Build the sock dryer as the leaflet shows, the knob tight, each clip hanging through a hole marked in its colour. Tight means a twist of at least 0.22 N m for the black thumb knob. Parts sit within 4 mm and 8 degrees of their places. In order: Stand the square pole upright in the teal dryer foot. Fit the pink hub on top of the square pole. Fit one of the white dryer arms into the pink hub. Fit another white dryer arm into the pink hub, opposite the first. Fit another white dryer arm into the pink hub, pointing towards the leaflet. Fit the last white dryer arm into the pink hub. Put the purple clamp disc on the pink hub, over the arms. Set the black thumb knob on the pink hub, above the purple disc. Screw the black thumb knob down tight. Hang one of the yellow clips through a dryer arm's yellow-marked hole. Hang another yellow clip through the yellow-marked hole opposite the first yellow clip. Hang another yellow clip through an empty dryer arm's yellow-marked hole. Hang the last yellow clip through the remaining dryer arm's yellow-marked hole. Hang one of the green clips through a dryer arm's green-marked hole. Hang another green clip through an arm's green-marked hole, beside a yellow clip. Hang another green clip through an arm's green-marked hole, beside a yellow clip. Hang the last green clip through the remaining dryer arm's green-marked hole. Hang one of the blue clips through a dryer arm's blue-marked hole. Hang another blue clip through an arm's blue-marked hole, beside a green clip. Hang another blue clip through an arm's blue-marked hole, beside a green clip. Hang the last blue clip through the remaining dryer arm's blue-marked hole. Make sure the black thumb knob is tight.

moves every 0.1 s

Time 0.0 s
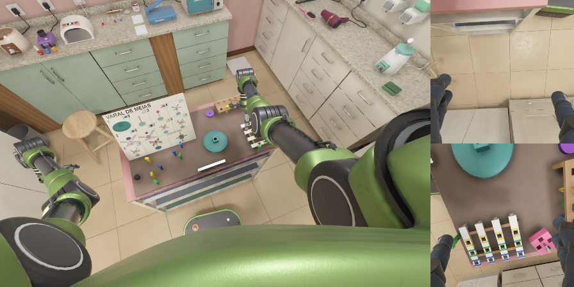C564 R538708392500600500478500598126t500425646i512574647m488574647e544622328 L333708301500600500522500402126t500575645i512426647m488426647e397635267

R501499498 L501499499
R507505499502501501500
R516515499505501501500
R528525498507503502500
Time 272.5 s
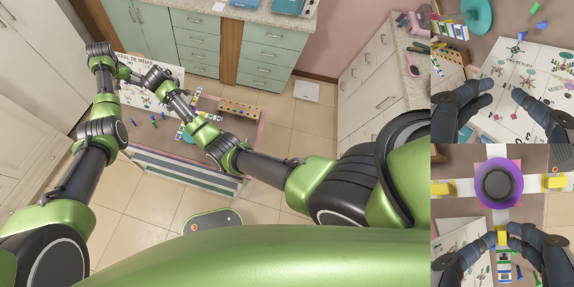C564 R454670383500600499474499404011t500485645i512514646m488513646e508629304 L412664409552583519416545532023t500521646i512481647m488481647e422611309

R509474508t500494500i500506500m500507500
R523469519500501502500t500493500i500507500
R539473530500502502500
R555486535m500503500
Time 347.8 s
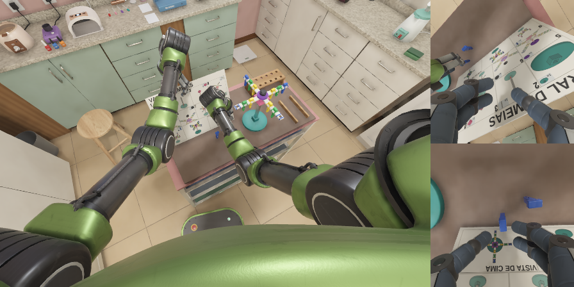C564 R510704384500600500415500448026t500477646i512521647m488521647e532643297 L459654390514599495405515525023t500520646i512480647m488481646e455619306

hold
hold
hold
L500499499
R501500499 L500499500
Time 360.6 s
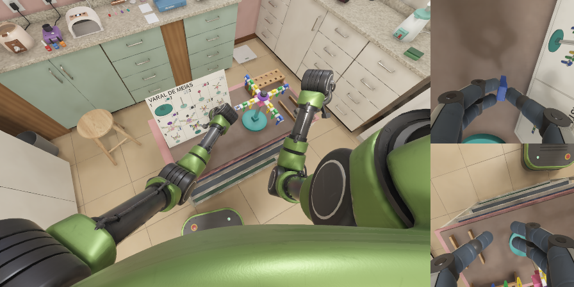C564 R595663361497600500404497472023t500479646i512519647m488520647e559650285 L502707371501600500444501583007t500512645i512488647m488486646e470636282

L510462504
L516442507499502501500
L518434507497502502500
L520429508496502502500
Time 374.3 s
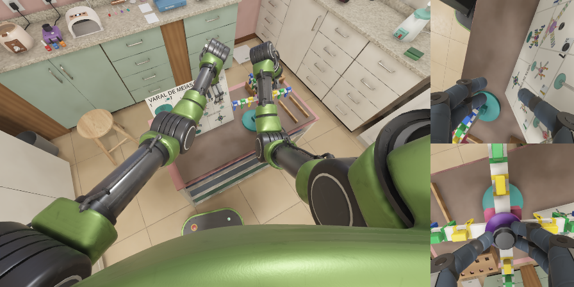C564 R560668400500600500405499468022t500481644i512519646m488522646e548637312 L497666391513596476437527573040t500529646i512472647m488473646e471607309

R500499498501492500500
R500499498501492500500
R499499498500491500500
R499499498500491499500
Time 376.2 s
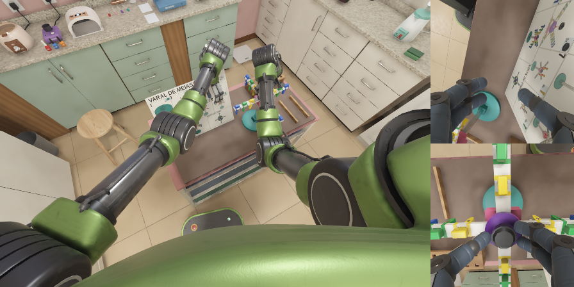C564 R559667400500600500414500449034t500475645i512525646m488528647e548639308 L497666390513596476437527573040t500529646i512472647m488473646e471607309

R502486499501500501500m500501500
R508476498502501502500m500498500
R523468497506503505500t500500501m500498500
R539466496509506509500
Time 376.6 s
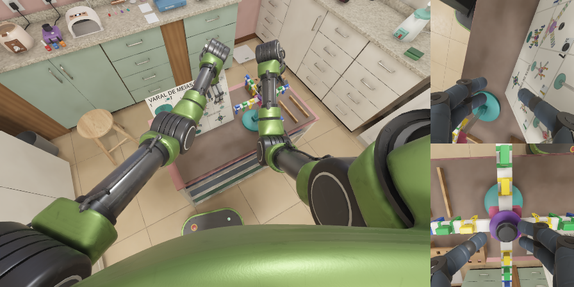C564 R561663400499600501414499449040t500471645i512528646m488529647e550638309 L497666390513596476437527573040t500529646i512472647m488473646e471607309

R552466494512508511500
R559468493513509513500
R561469492514509513500
R560470492514509513500
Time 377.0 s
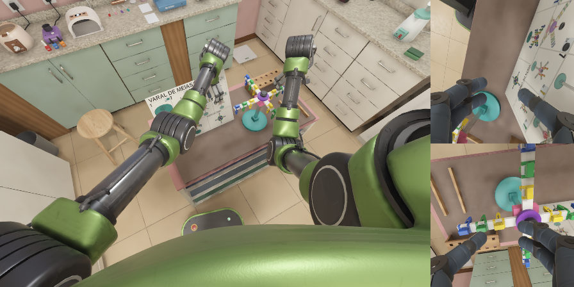C564 R577652399487598514410494456040t500471646i512528646m488528647e559639308 L497666390513596476437527573040t500529646i512472647m488473646e471607309

R554472493513509512500
R546476493511507510500
R530483495508505506500
hold
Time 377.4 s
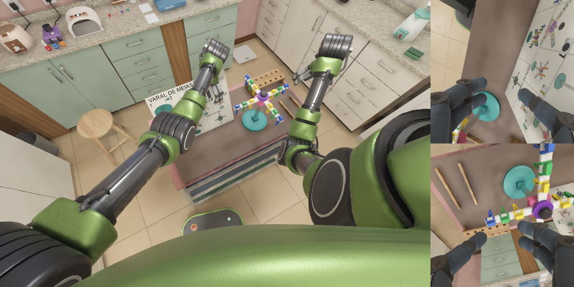C564 R594644397476592530408488464040t500471646i512528646m488528647e568638306 L497666391513596476437527573040t500529646i512472647m488473646e471607309

hold
hold
R499499499500500500500
hold
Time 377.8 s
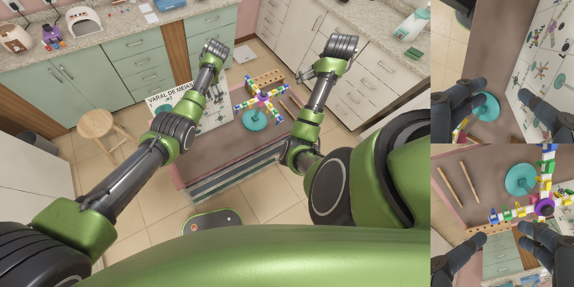C564 R596643397476592532407488464040t500471646i512528646m488528647e568638306 L497666391513596476437527573040t500529646i512472647m488473646e471607309

hold
hold
R499499498
hold
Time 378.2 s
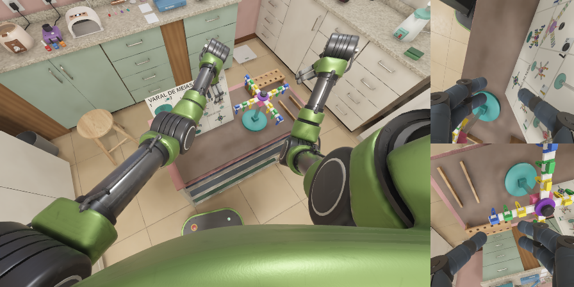C564 R596643397476592532407488464040t500471646i512528646m488528647e568638306 L497666391513596476437527573040t500529646i512472647m488473646e471607309

hold
hold
hold
hold
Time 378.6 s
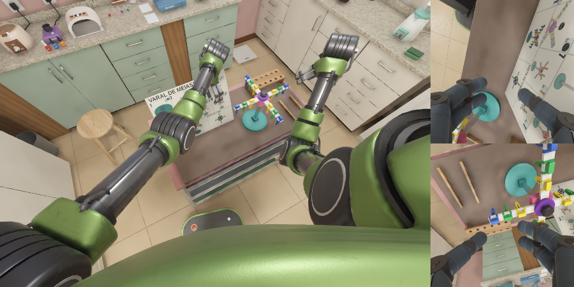C564 R596643397476592532407488464040t500471646i512528646m488528647e569638306 L497666391513596476437527573040t500529646i512472647m488473646e471607309

hold
hold
hold
hold
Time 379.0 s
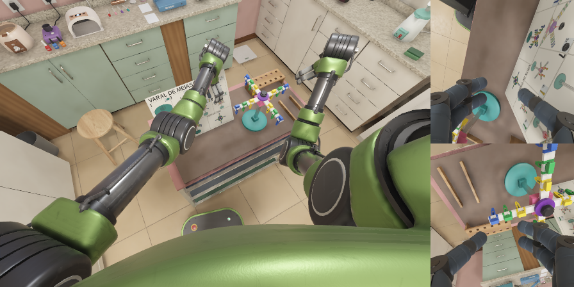C564 R596643397476592531407488464040t500471646i512528646m488528647e568638306 L497666391513596476437527573040t500529646i512472647m488473646e471607309

done
